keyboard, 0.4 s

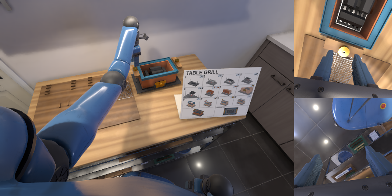R 243 750 17, 0 100 0, -97 0 23, 94. L -75 525 660, 1 100 0, 44 0 -90, 42. Base. Camera 1589, 0 81 59, 100 0 0

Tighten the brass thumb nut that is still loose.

B -2 4 0.1
